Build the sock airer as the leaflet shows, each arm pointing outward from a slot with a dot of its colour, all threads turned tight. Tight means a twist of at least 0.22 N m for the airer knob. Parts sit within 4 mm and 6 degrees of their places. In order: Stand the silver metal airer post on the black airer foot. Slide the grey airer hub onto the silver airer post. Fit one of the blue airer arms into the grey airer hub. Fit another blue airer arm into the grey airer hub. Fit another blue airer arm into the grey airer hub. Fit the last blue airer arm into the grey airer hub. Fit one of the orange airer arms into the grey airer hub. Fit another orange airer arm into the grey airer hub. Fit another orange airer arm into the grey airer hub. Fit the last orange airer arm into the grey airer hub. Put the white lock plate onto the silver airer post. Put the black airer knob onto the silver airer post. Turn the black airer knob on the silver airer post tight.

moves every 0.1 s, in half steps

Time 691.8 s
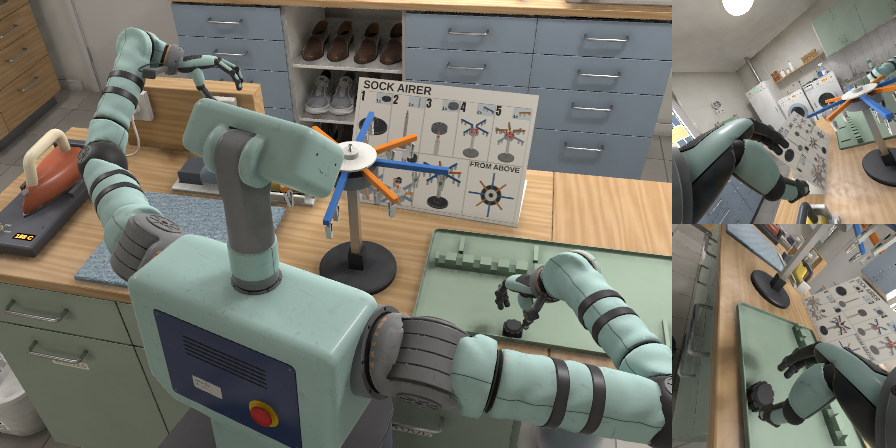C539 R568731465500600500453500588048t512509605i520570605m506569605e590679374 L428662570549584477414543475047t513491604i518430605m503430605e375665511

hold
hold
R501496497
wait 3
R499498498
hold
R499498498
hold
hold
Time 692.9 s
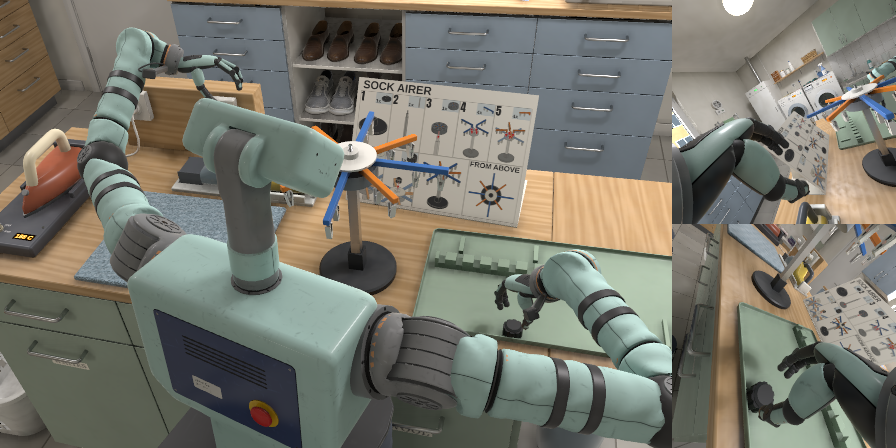C539 R567731465500600500452500588048t512509605i520570605m506569605e590679374 L428662570549584477414544475047t513491604i518430605m503430605e375665511

R499508498
R501520497
R502528499500502500500
R501532497
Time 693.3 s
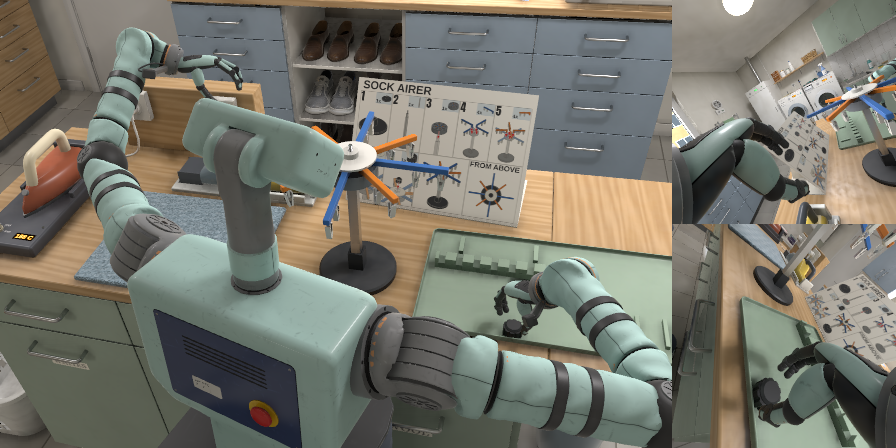C539 R568736465500600500453500588048t512509605i520570605m506569605e590682374 L428662570549584477414543475047t513491604i518430605m503430605e375665511

R501528497
R499520498
R499510498
hold
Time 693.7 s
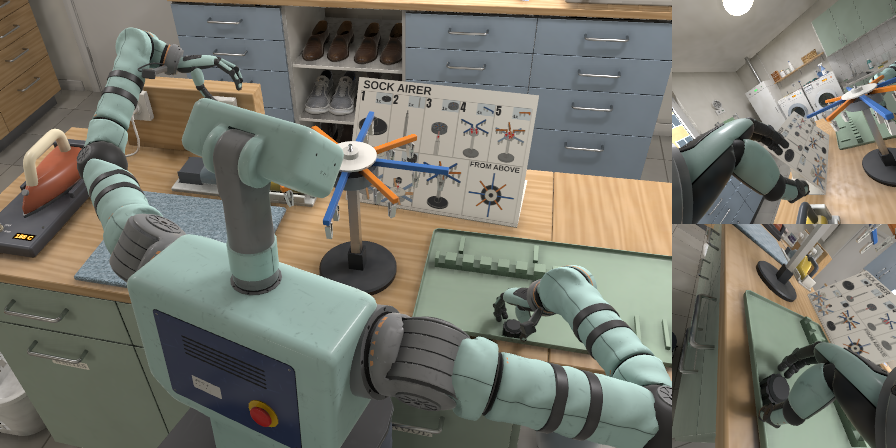C539 R567740465500600500453500588048t512509604i520570605m506569605e589685374 L428662570549584477414544475047t513491604i518430605m503430605e375665511

hold
Rt501501500
Rt501504500i500497500m500497500
Rt501506500i500495500m500495500
Ri500495500m500495500
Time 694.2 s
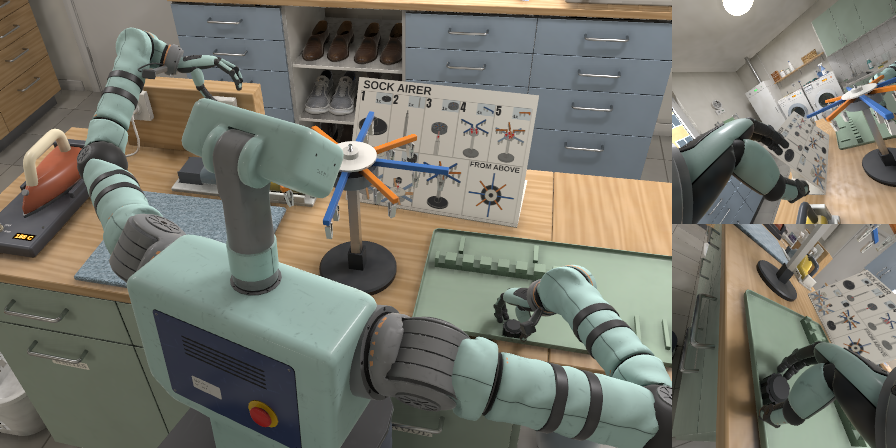C539 R568740465500600499453501588044t512509604i520566605m506566605e589685375 L428662570549584477414544475047t513491604i518430605m503430605e375665511

Ri500495500m500495500
Ri500495500m500495500
hold
Rt501504500i500499500m500498500
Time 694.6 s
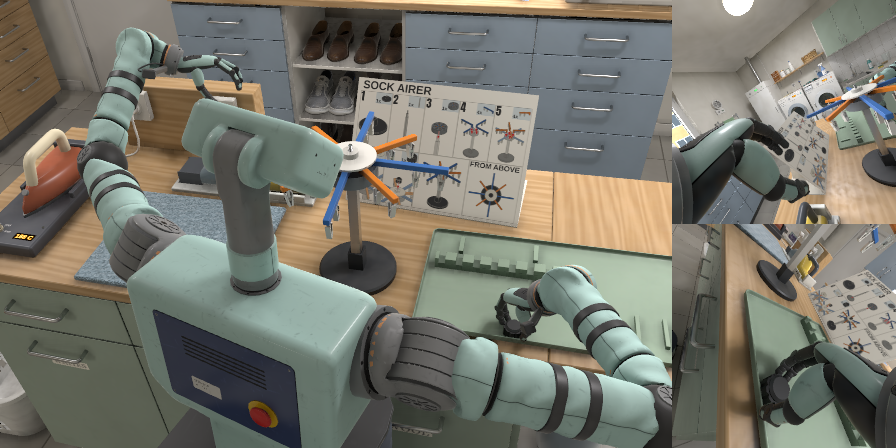C539 R568740465500600499453501588039t512510604i520561605m505561606e589685375 L428662570549584477414544475047t513491604i518430605m503430605e375665511

Rt501515498i499495499m500494498
Rt502527495i498489498m499489496
Rt503534490i498486496m499486494
R499500498t503525494i499491498m500489496
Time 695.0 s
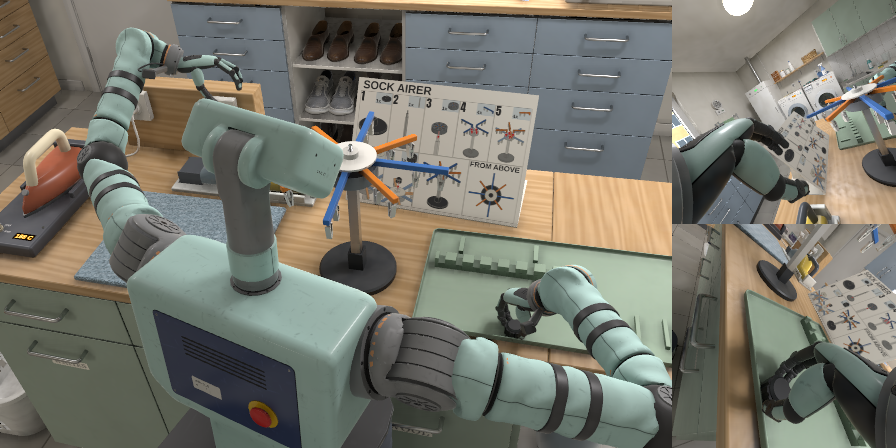C539 R568740465500600499453501588030t512516604i519557605m505559604e589685375 L428662570549584477414544475047t513491604i518430605m503430605e375665511

R499484498t502523494i499490497m500487496
R499464498t502520496i499491498m500490497
R497436499502498499500t501514497i500494498m500492498
R495412503502496499500t500507499i500498499m500496499
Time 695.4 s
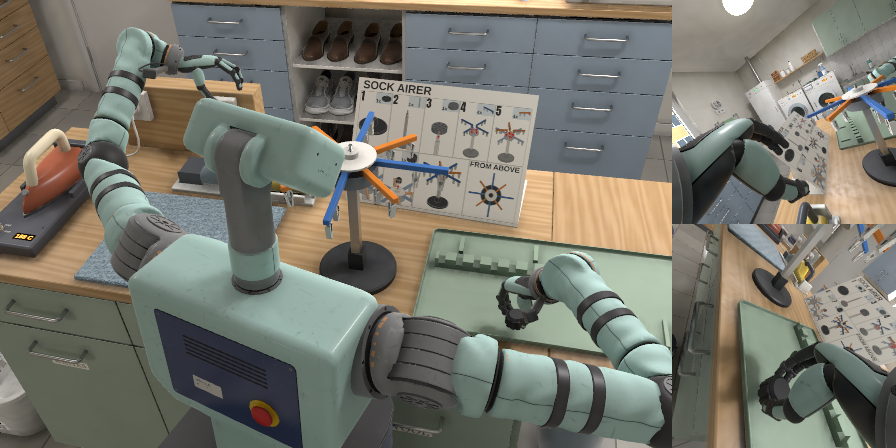C539 R567730466501600500452500588031t512515604i520557605m505559605e590680374 L428662570549584477414543475047t513491604i518430605m503430605e375665511

R486396514501488502500t500505500i500498500
R476384528499478503500t500504499i500499500m500497499
R470380537500472500500
R467380541500470500500
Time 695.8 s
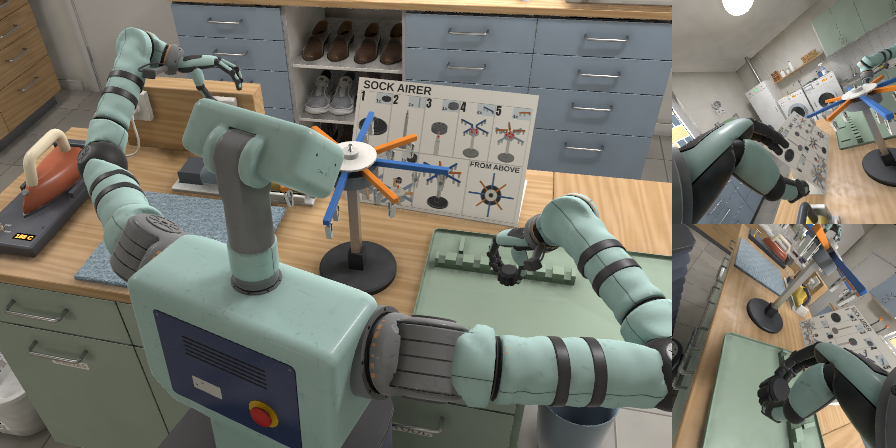C539 R562705472500600500438500579032t512514604i520558605m506559605e593671383 L428662570549584477414543475047t513491604i518430605m503430605e375665511

R467380541500468500500t500507500i500498500m500495499
R466382539500468500500t501511499i499496499m500493498
R463382539500470500500t501512498i499495499
R459384539501470502500t500511498i499496499m499494498
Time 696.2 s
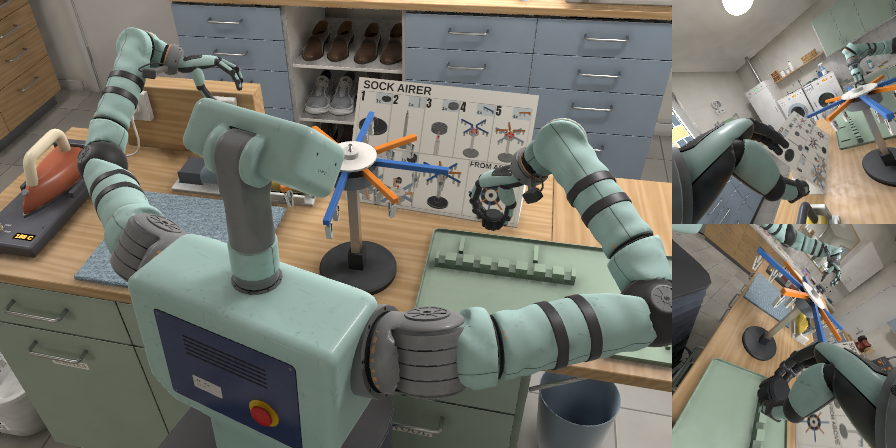C539 R554679482500600500421500562031t512515604i520557605m506559605e592663401 L428662570549584477414543475047t513491604i518430605m503430605e375665511

R454386543501468502500t500508499i500497500m499495499
R449392546500468500500t500507499i500498500m500496499
R437402549500466500500t500506499
R426412552502464499500t500504500m500497499
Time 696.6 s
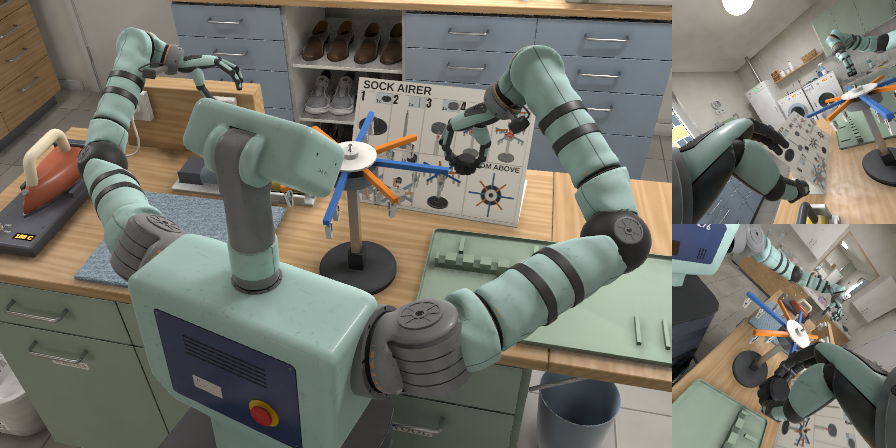C539 R541657493500600499408500539032t512514604i520558605m506559605e584650423 L428662570549584477414543475047t513491604i518430605m503430605e375665511

R413428553502464499500t500503500i500499500
R401448554501466502500
R391472553503468501500
R389492553503468501500t500503500m500498500
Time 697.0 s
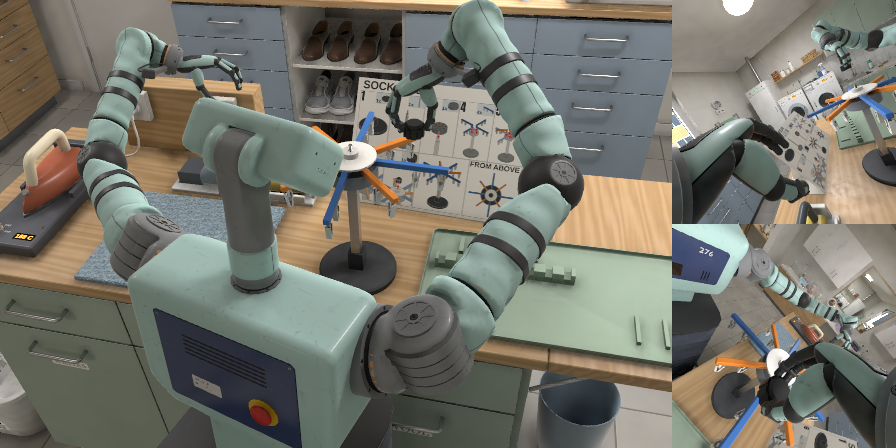C539 R519648505500600499401500514033t512514605i520558606m505559605e566640443 L427662570549584477414543475047t513491604i518430605m503430605e375665511

R387502551503470501500i500500499
R391508546503472501500e389506572
R412522537503478501500t500502500m500498499e399522561
R436536526503484501500t500504499m500497498e427530542
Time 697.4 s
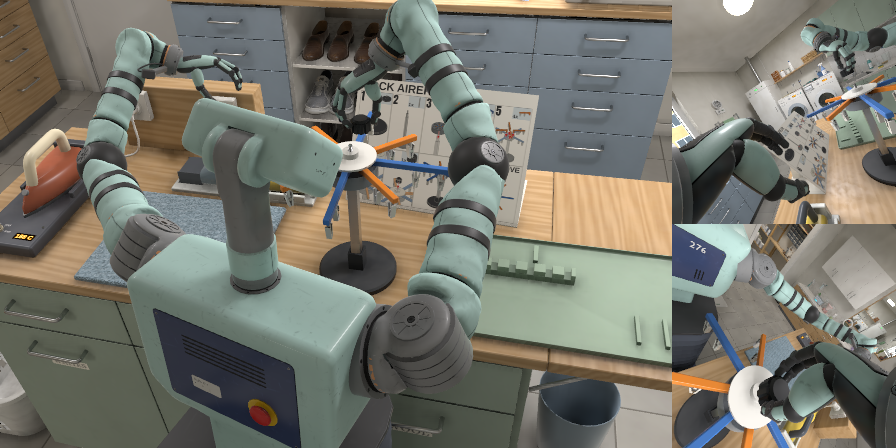C539 R497651515500600500400500494033t512513605i520558605m505559606e543641458 L427662570549584477414544475047t513491604i518430605m503430605e375666511

R467536512501492502500t500506499i499498500m500496498
R491530501t500509499i499497500m500495499
R502514496t500513498i499495499m500493498
R502502496502500499500i499495499
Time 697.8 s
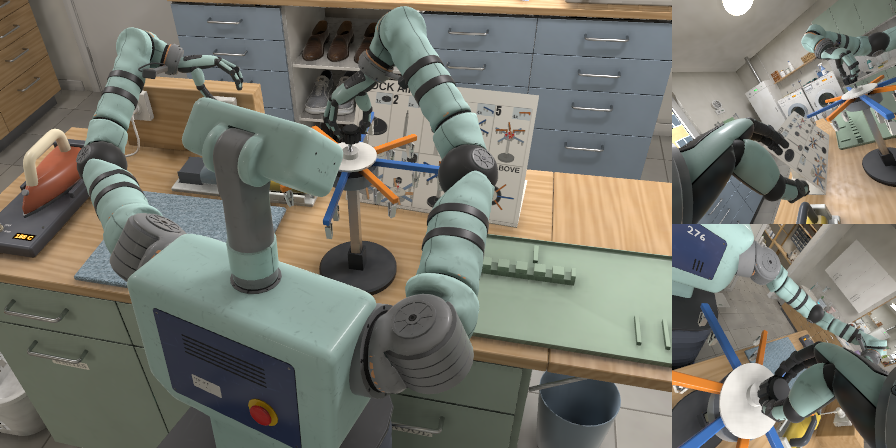C539 R494657516500600500400500491031t512515604i520557605m505559605e540646460 L428662570549584477414543475047t513491604i518430605m503430605e375666511

Rt500511498m500494498
Rt501509499i500497500m500495499
Rt501507499
Rt500506499i500498500m500496499
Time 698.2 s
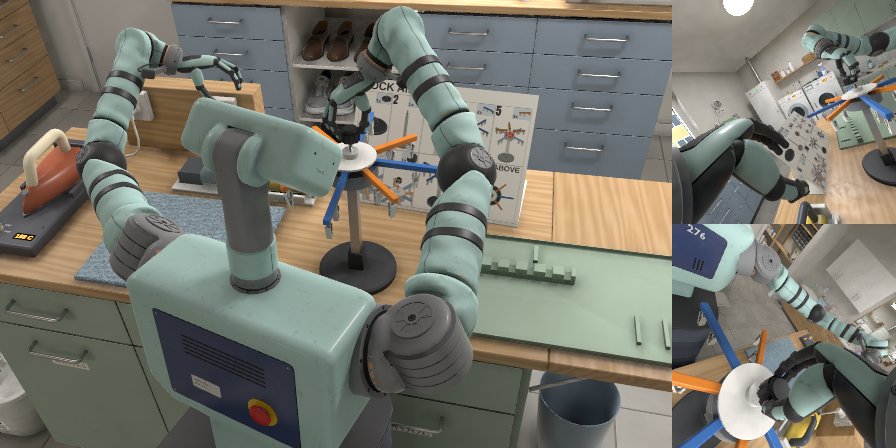C539 R494657516500600500400500491032t512515604i520558605m506559606e539645461 L427662570549584477414544475047t513491604i518430605m503430605e375665511

R504498495t500504500i500499500
Rt500503500m500497499
hold
Rt500503500i500500499m500498500
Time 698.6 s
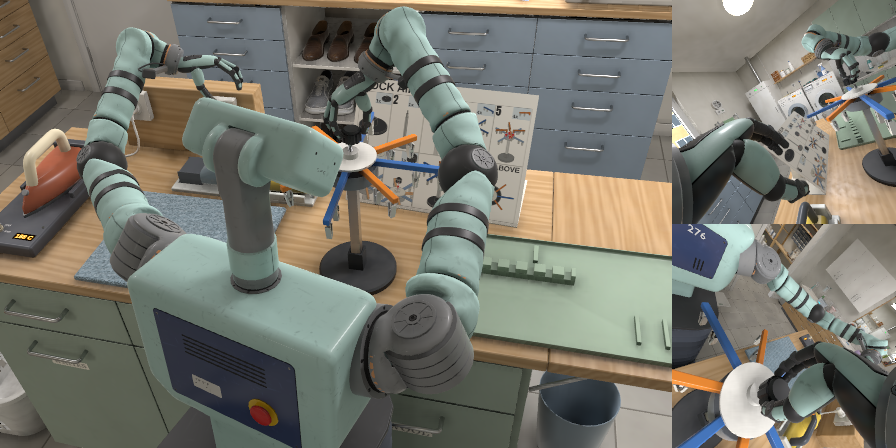C539 R494657516500600500400500491033t512514605i520558605m506559606e540646461 L428662570549584477414544475047t513491604i518430605m503430605e375665511

hold
Rt500502500i500501500
Rt500503499i500500501
Rt500504499i500499500m500496498
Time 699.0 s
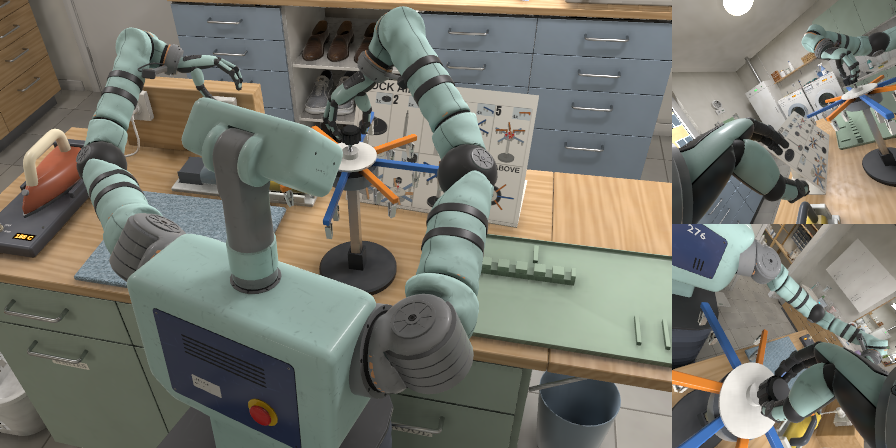C539 R494657516500600500400500491033t512514605i520559606m506560606e540646461 L428662570549584477414544475047t513491604i518430605m503430605e375665511

R503496493m500497499
Rt500503500
Rt500506500i499498500m499496499
Rt501509499i499497500m499494498
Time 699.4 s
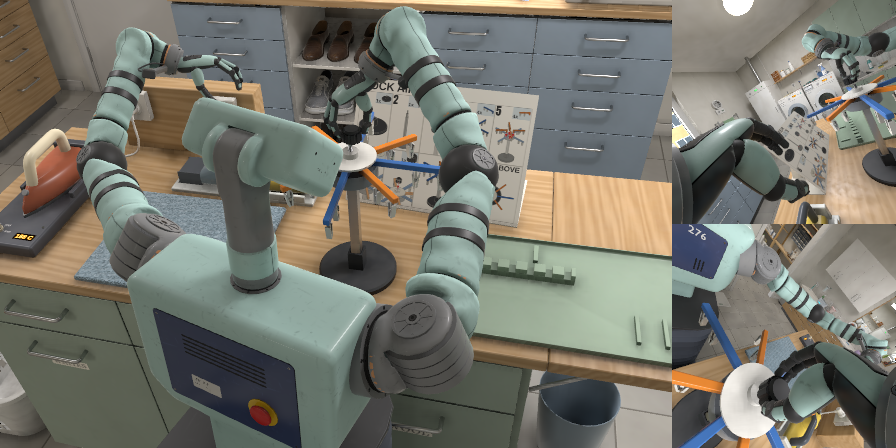C539 R494657516500600500400500491032t512514605i520558605m505559606e540646460 L428662570549584477414544475047t513491604i518430605m503430605e375665511

hold
Rt500507499i500498499m500496498
R498500494t500504499i500499499m500497499
R493504490499500498500t500503500
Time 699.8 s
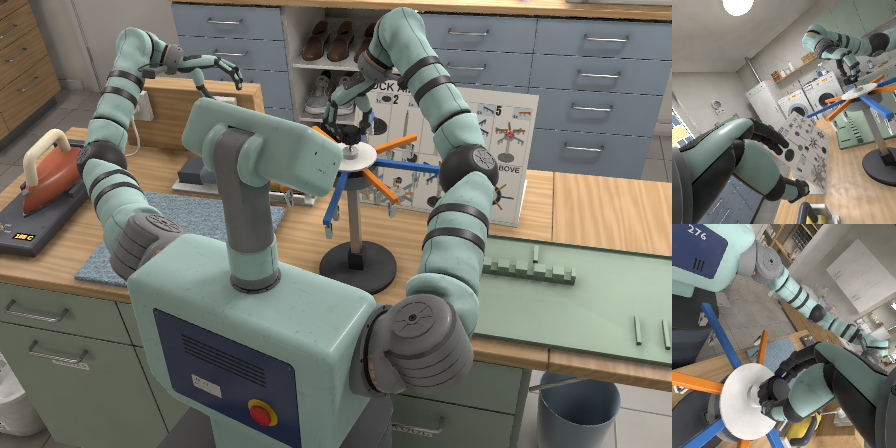C539 R494657516501600500400501491032t512514604i520558605m505559605e540646460 L428662570549584477414544475047t513491604i518430605m503430605e375665511

R493506490497500499500t500504499
R494508492t500509499i500498500m500495499
R498508494t500511498i500497500m500494498
R501508494t500512499i500496500m500493498
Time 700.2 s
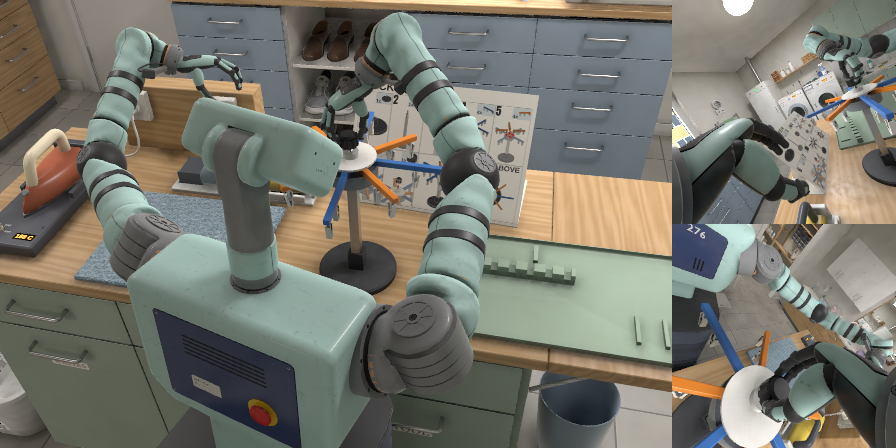C539 R493659515501600499400501491031t512515604i520558605m505559605e541648461 L428662570549584477414544475047t513491604i518430605m503430605e375665511

R501512494t500510499
R502514496t500508499i499497499m500495498
R502510499500500500500t500506499i499499500m500496499
Rt499505499i499500500m500497499
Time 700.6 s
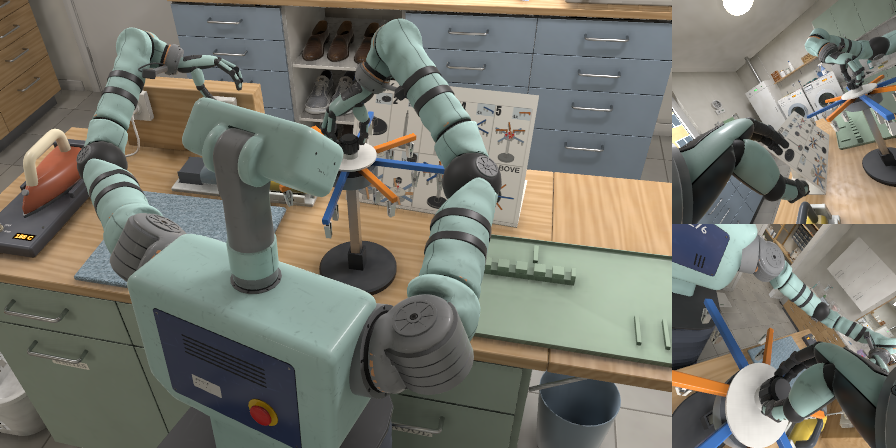C539 R493662515501600499400501491032t512514605i520557605m505559605e542650461 L428662570549584477414543475047t513491604i518430605m503430605e375666511

Rt499504499i500501500
Rt499503500m500498500
hold
R501498494500512500500t500507499i500498499m500496499
R499498496500532500500t500508499
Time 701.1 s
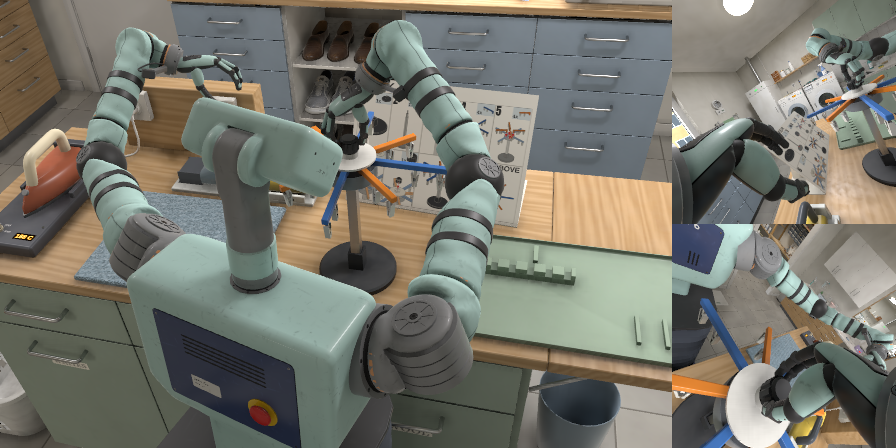C539 R493662515501600499400501499032t511514604i520557605m505559605e543650460 L427662570549584477414544475047t513491604i518430605m503430605e375665511

R501498497499556498500i500497500m500495499
R501496497499580498500t501508499
R499496498500596500500m500494499
R499498498501600502500t502507499m500495498
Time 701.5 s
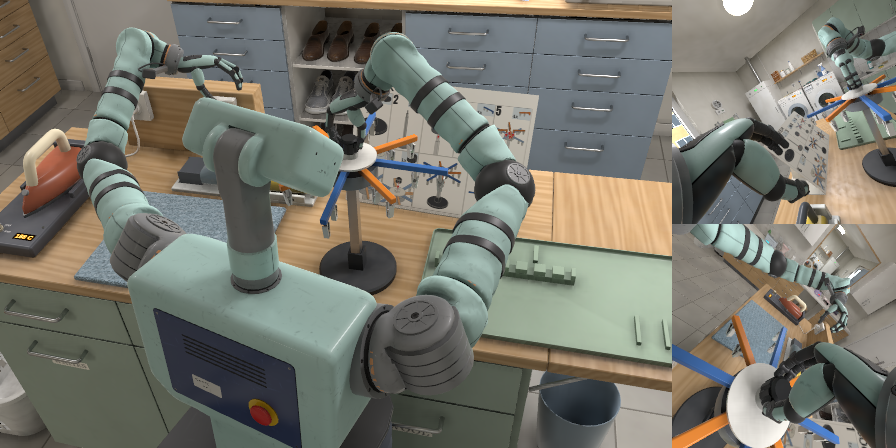C539 R492662515501600497418502557031t511514604i520556605m506559605e553650456 L428662570549584477414544475047t513491604i518430605m503430605e375666511

R499498498501600502500t502506500i500500499m500496499
R499496498501600502500t502505500m500497499e509450482
R500496500500602500500t502504500i500501500
R500498500500602500500
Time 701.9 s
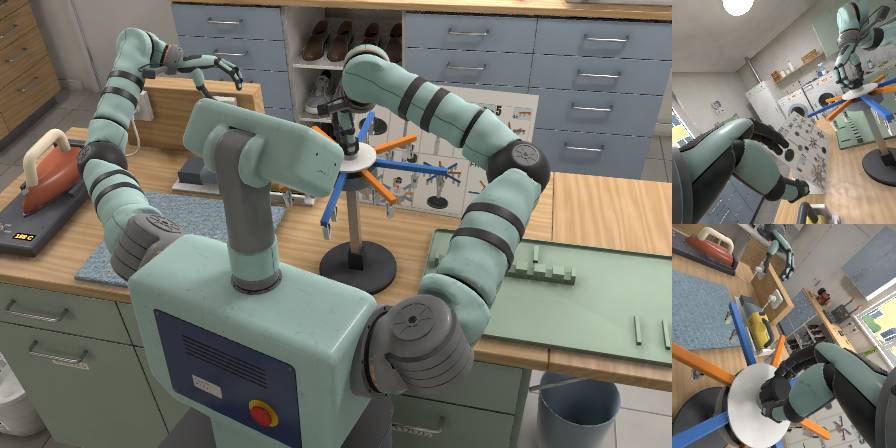C539 R492662516498600498481502598032t511513605i520557605m506559605e556639451 L428662570549584477414544475047t513491604i518430605m503430605e375666511

R502496499500600500500t502506499i500499500
R502496499500600500500
R502496499501602497500t501505499
R503496498501602497500t501506499m499496499
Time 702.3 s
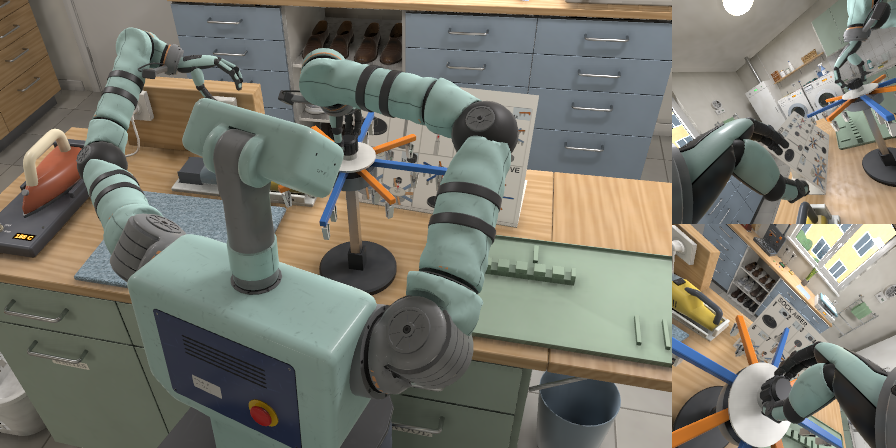C539 R492662516497600499553502584032t512514604i520557605m506559605e542621449 L428662570549584477414544475047t513491604i518430605m503430605e375666511

R503496498499602498500t501507499i499498500m499495499
R503496498499602498500t502509499i499497500m500494498
R503494498501586497500t502510499m500493498
R502494496502558499500t502509499m500494498
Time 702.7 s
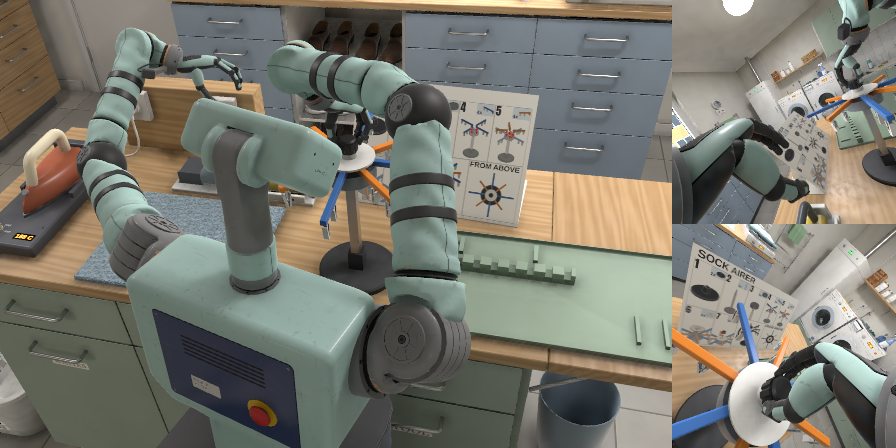C539 R493662517497600501595502532031t512514604i520557605m506559605e519612449 L427662570549584477414544475047t513491604i518430605m503430605e375666511

R501494494502534499500t502507499i500498499m500495499
Rt501506499i500499499m500496499
Rt501504500
Ri500499500m500496499
Rt501506500m500495499
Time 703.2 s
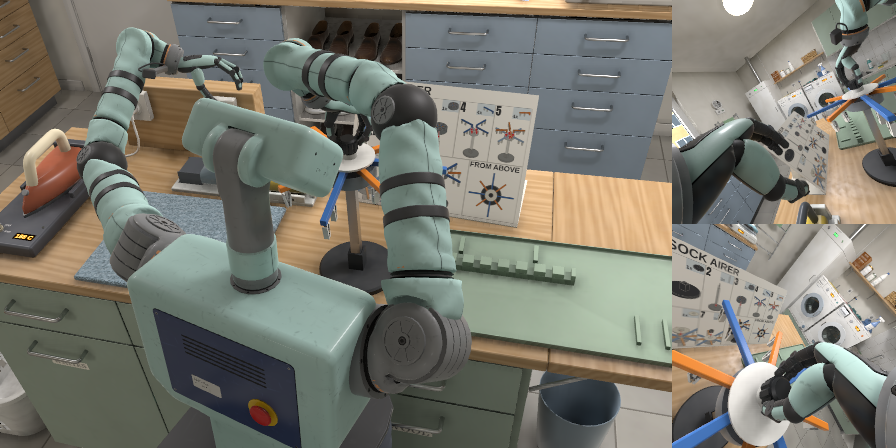C539 R493662517498600501597502523032t512514605i520557605m506559605e514612449 L428662570549584477414544475047t513491604i518430605m503430605e375666511

Rt501507499i500498500
Rt500503499i500499499m500497499
R502498496500496500500t500499500i500500499m500500499
R501498497500482500500i500501500m500501500
R499496496500462500500t500498500i500502500m500502500e544506504
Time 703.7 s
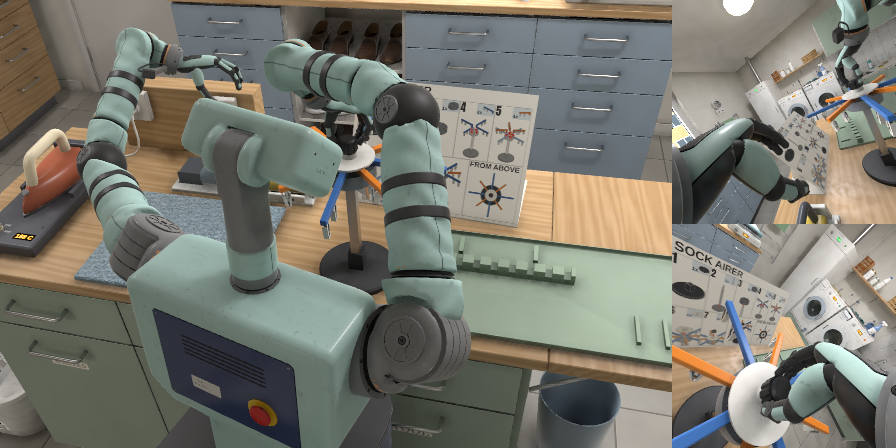C539 R493662517498600501596501529034t512513605i520558605m506560605e516612449 L428662570549584477414544475047t513491604i518430605m503430605e375666511

R499498496500438500500t500498500i500503500m500502500
R501500497499414503500t500497500i500503500m500503500
R501500497499400503500t500497500i500507501m500506500
R499498496501396502500t500499500
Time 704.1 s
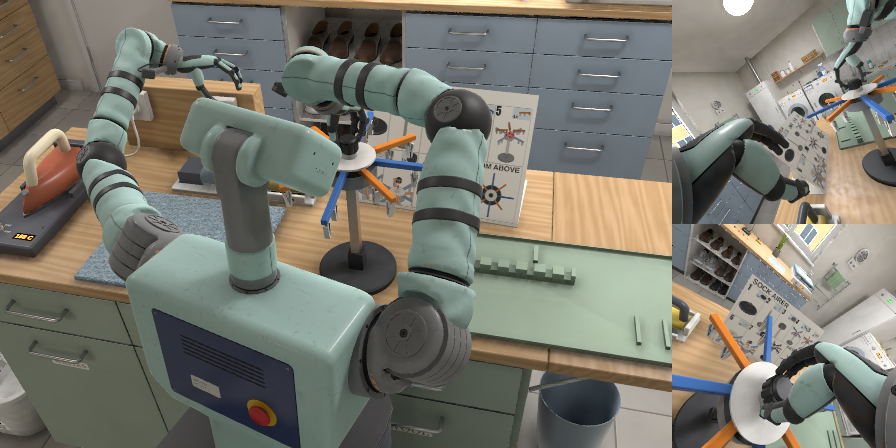C539 R492662517498600499562502578041t512510605i520562605m506564606e536617449 L428662570549584477414544475047t513491604i518430605m503430605e375665511

R499498496501394502500t501501500m500503500
R499498496501394502500
R499498496501394502500i500501500
R499498496500394500500e539600515
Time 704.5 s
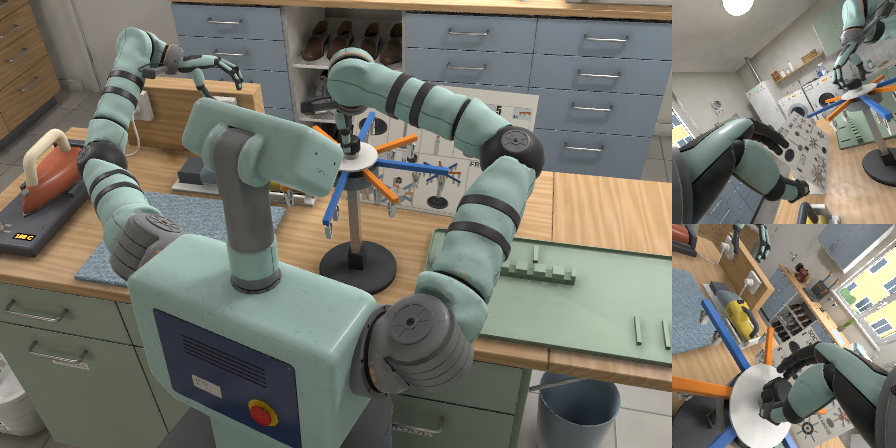C539 R492662516499600498487501599044t513511605i520566606m506567606e555634450 L428662570549584477414544475047t513491604i518430605m503430605e375665511

R501500494498394501500
R502502496498394501500
R501500494499394503500
R501500494499394503500
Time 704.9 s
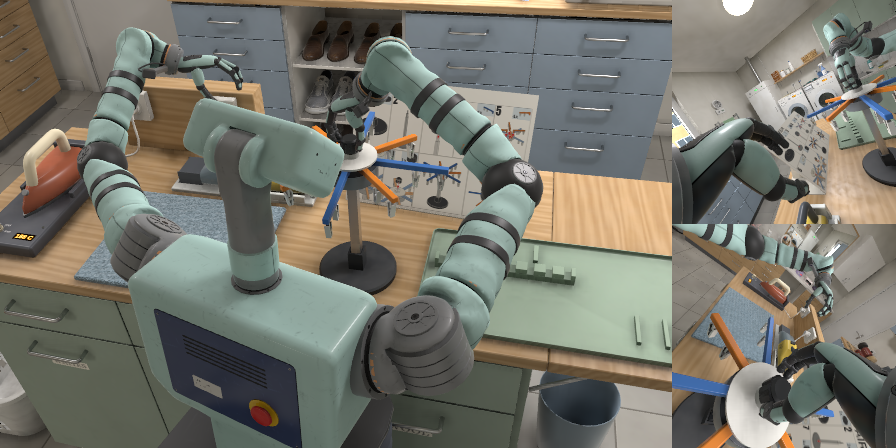C539 R493662516500600498419502559044t513511605i520567606m506567606e555650455 L428662570549584477414543475047t513491604i518430605m503430605e375666511

R501498494500394500500
R501498494500392500500
R502500496500408500500
R501500497500438500500
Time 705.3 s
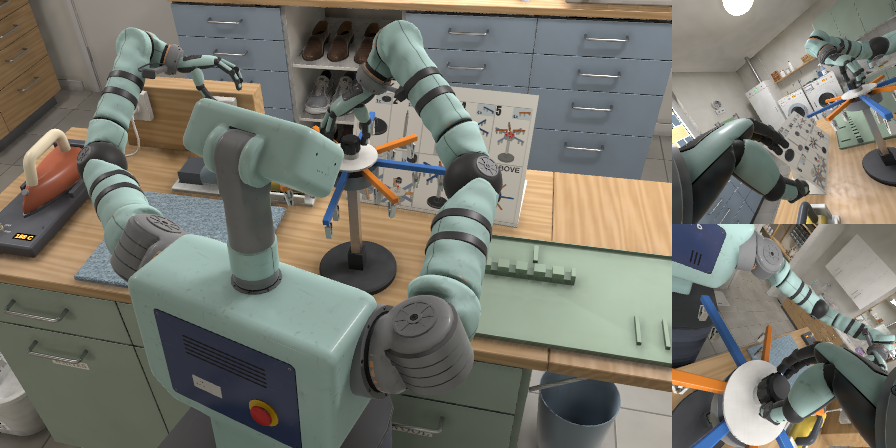C539 R493663516501600499401500486044t513511605i520567606m506567606e540649461 L427662570549584477414543475047t513491604i518430605m503430605e375666511

R501498494499466498500
R503496493501486497500
hold
R501498494
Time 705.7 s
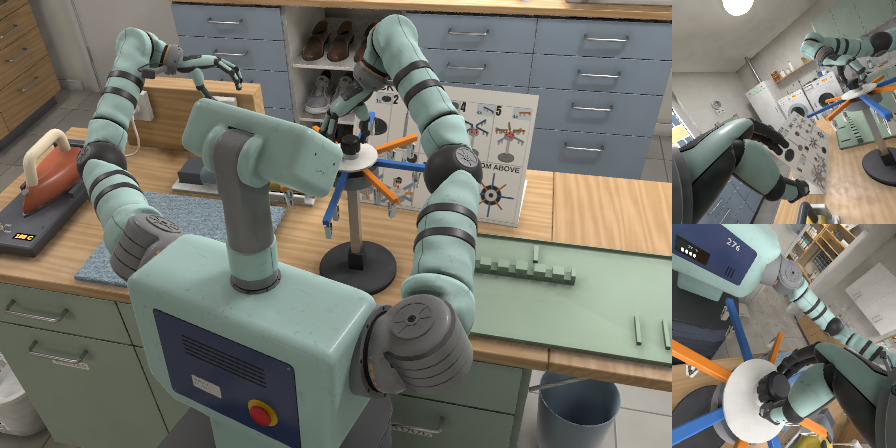C539 R493663516501600499404501471044t513511605i520567606m506567606e535647462 L428662570549584477414544475047t513491604i518430605m503430605e375666511

R499498496500500500500
R499498496500502500500t500505500i500495500m499494500
R499498496500504500500
R501496494500508500500t500505500i500495500m500494500
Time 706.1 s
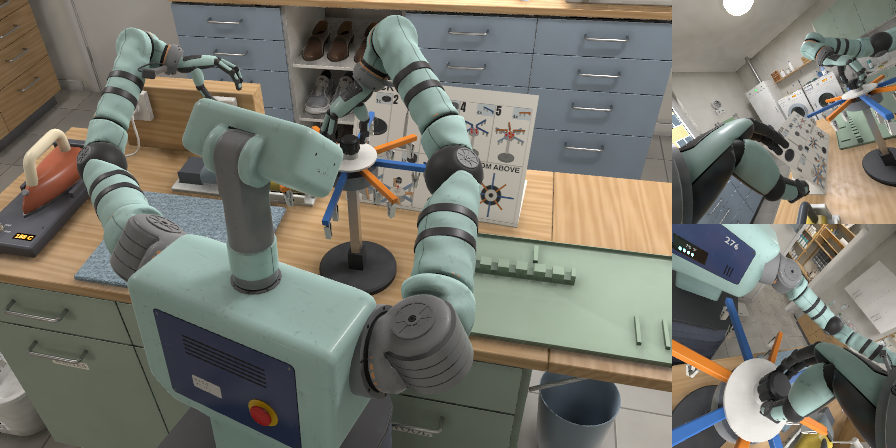C539 R493663516501600499404501472037t513514605i520563606m505563606e535647462 L428662570549584477414544475047t513491604i518430605m503430605e375666511

R501496494500510500500t500501500i500498500m500499500
R502498496500520500500t501513498i499493499m500494498
R502498496500538500500t502524493i498488497m500489496
R504498495500560500500t502526492i498487496m500488495
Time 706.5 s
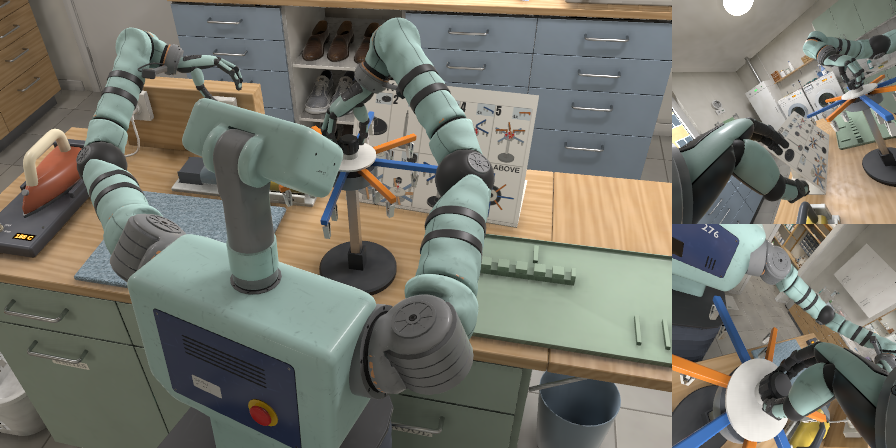C539 R493663516502600499401502489031t512517604i520561606m505561605e540649461 L427662570549584477414544475047t513491604i518430605m503430605e375666511

R504496495500584500500t502520495i499490498m500491497
R504496495500600500500t502515496i499492498m500493498
R506496494501606502500t502512498i499494499m500495499
R504496495501606502500t502508498i499496499m500497499e542476469
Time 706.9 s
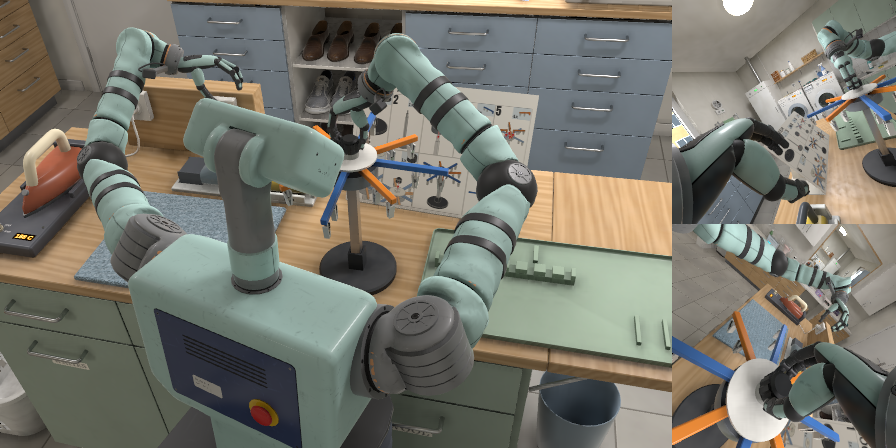C539 R494663516501600498418502557031t512517604i521561605m506561605e556649454 L428662570549584477414544475047t513491604i518430605m503430605e375666511

R501496494501604502500t502505499i499497499m500498499
R501496494501604502500t502504500i499498500m500499500
R503496493500606500500t502506499i499496499m500497499
R503496493500606500500t503511498i499494499m500495499
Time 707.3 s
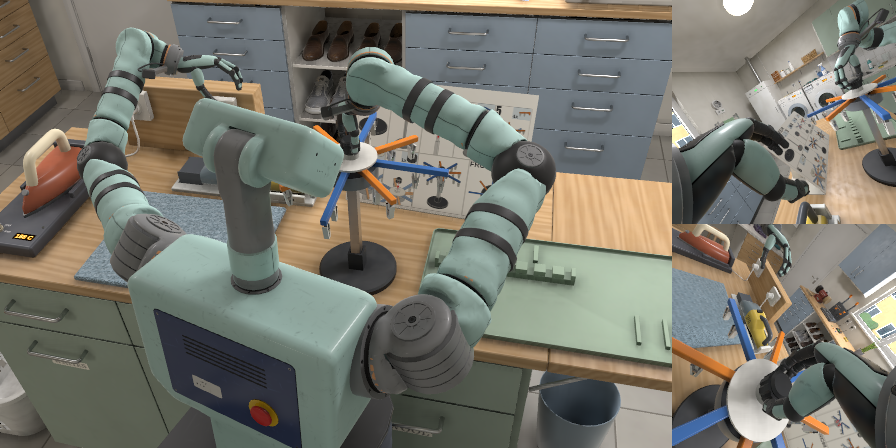C539 R494663515498600498483502599033t512517604i520562605m506561605e557636449 L428662570549584477414544475047t513491604i518430605m503430605e375666511

R501496494500606500500t503513497i499493498m499494498
R500496493500604500500t503515497i499491499m499492499
R501496494499604498500
R501496494499606498500
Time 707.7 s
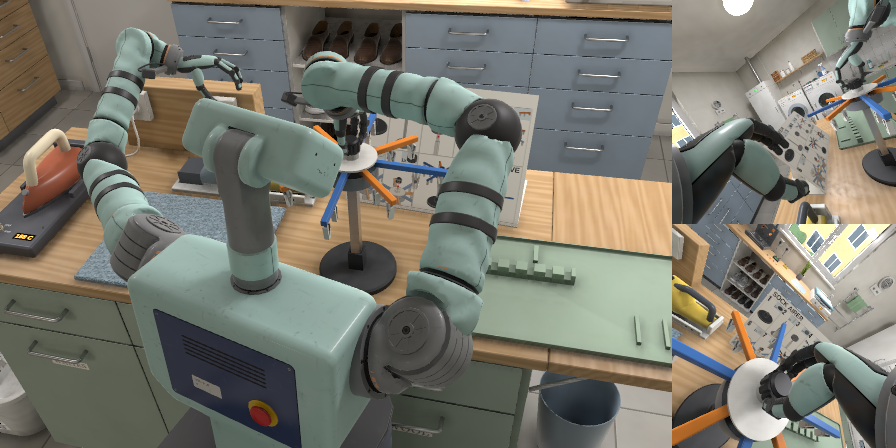C539 R494663515496600499559503581031t513517604i521561605m505560605e540617448 L428662570549584477414544475047t513491604i518430605m503430605e375666511

R500496493501606497500t502513497i498492498m500494498
R498496494501590497500t501510498i498494499m501496499
R498494494499562498500t501507499i499495499m501498499
R499494496499534498500t501506499i499496499
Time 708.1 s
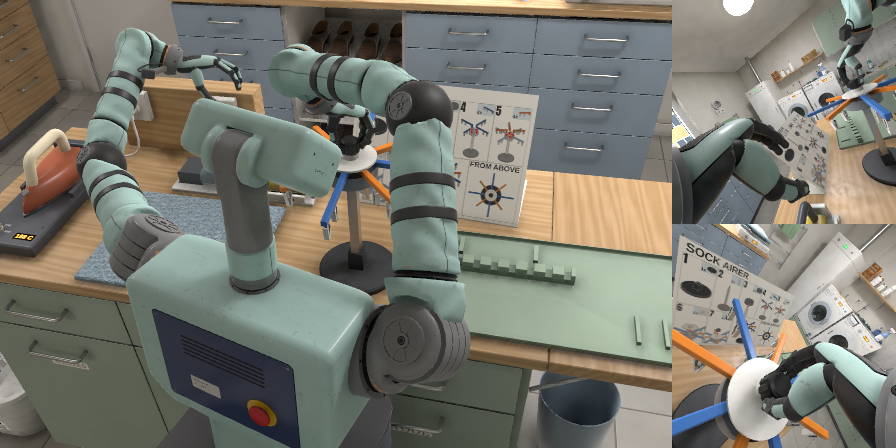C539 R494663515497600501596502528032t513517604i520561605m505560605e518611448 L427662570549584477414544475047t513491604i518430605m503430605e375666511

R501496494500514500500m500498499
hold
Rt501508499i499495499m500497499
Rt501510498i499494499m500496499
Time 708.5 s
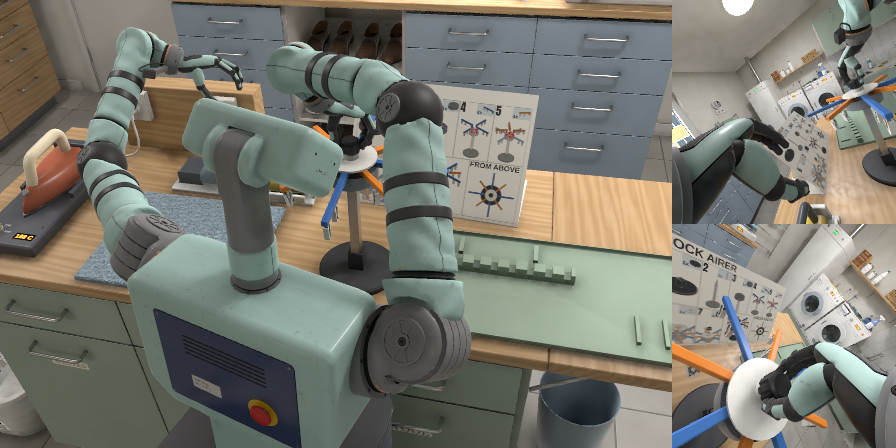C539 R494663515497600501597502522032t513516604i520561605m505560605e516611448 L428662570549584477414543475047t513491604i518430605m503430605e375666511

Rt501511498i499493499
hold
R499494496
hold
hold
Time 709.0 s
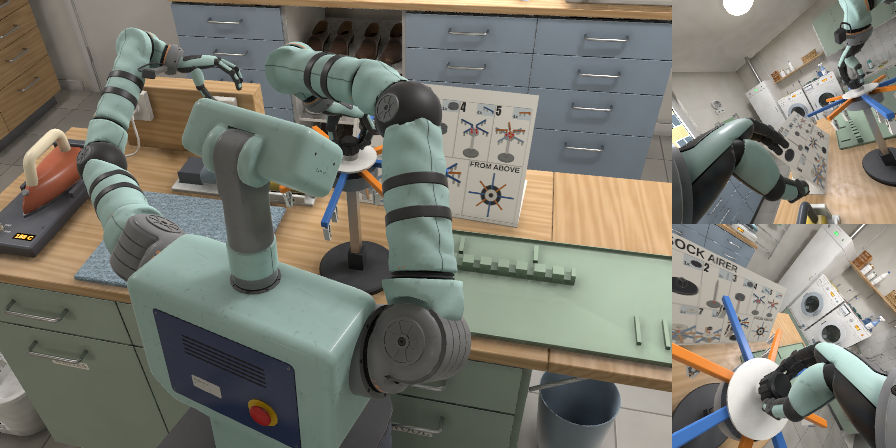C539 R494663515498600501597502522032t513517604i520561605m505560605e516611448 L428662570549584477414544475047t513491604i518430605m503430605e375666511

R502496496500496500500t501507499i499495499m500497499
R502496496500490500500t500502500i500498500m500499500
R502494496500474500500t500499500i500501500m500501500e531506506
R502496496500456500500t500499500i500502500m500502500
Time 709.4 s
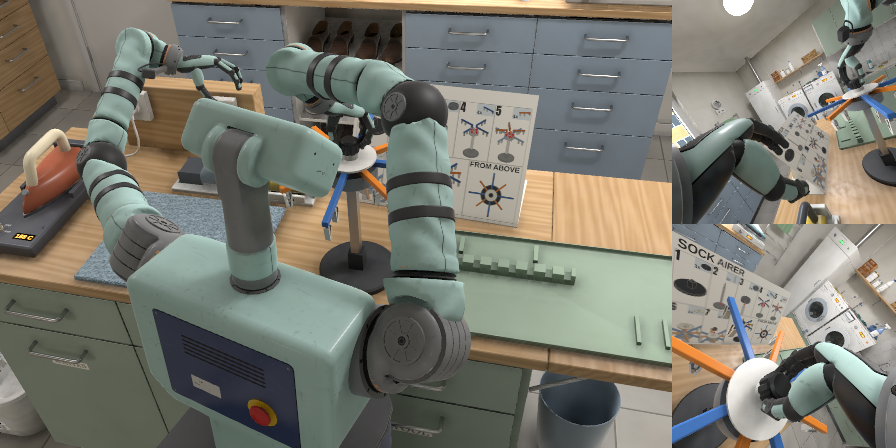C539 R494663515498600501595502532034t514515605i520562606m505561605e520611448 L427662570549584477414544475047t513491604i518430605m503430605e375665511

R503498498500434500500t499499500i500502500m500502500
R503498498501414502500t500498500i500502500m500503500
R503498498501406502500t500496500i500504500m500504500
R503498498501404502500
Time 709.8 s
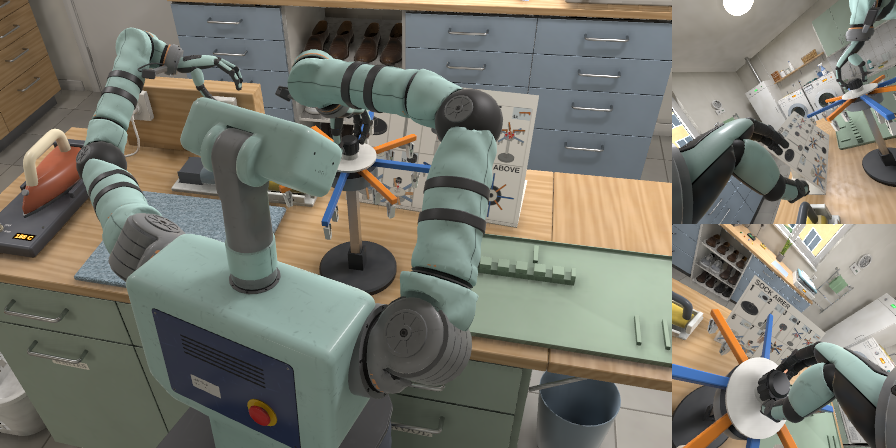C539 R494663515498600500560502580039t513513605i520565606m505564605e539616448 L428662570549584477414544475047t513491604i518430605m503430605e375665511

R502498499501404502500t500498500m500503500e589580508
R502498499500404500500
R502498499500404500500
R502498499499404503500
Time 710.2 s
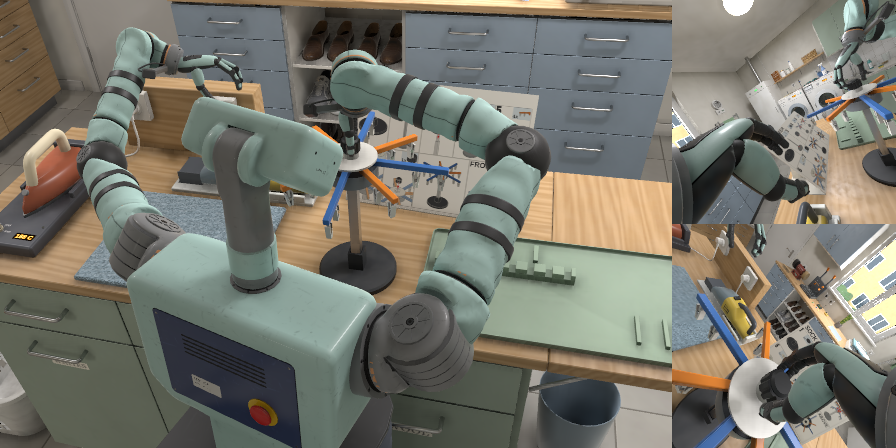C539 R494662515499600499491501600044t513511605i520567606m505567605e556633449 L428662570549584477414544475047t513491604i518430605m503430605e375665511

R499500498499404503500
R499500498498404501500e498578526
R499500498498404501500
R499500498501404502500
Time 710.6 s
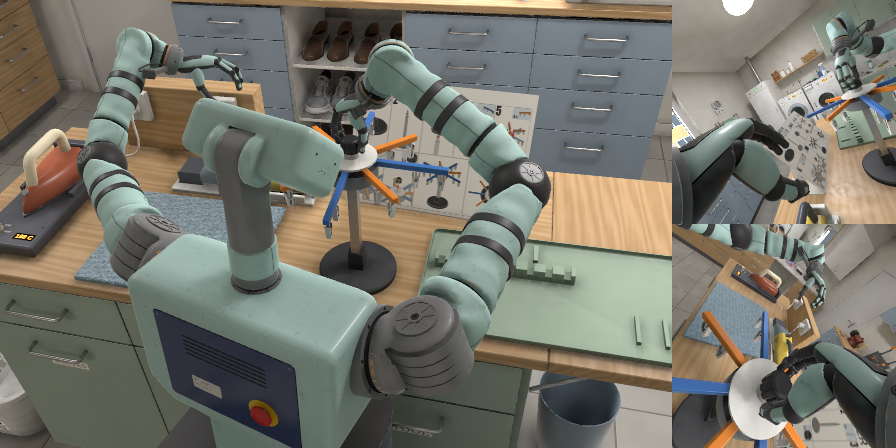C539 R494663515500600497427502568044t513511605i520567606m505567605e557649453 L428662570549584477414543475047t513491604i518430605m503430605e375666511

R498498497501404502500
R497498495500404500500
R497496495502404499500
R498496494502408499500
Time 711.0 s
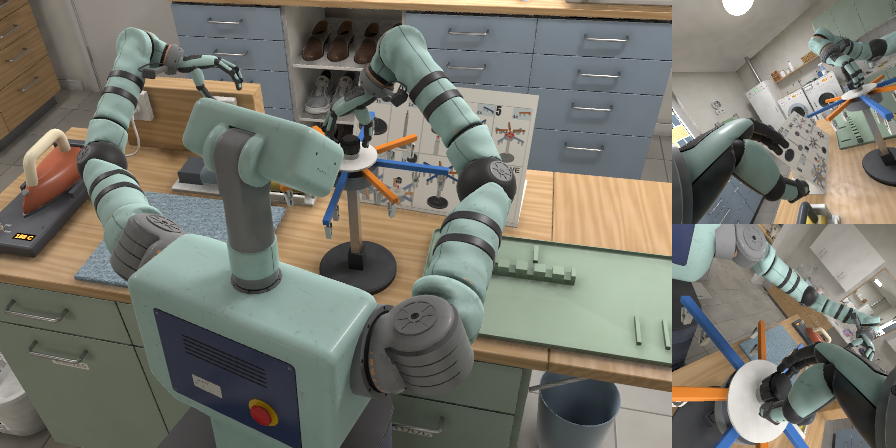C539 R494663515501600498400501501044t513511605i520567606m505567605e545650460 L428662570549584477414543475047t513491604i518430605m503430605e375666511

R498496494502430499500e417476524
R499498496501456497500e426496518
R501500494501480497500
hold
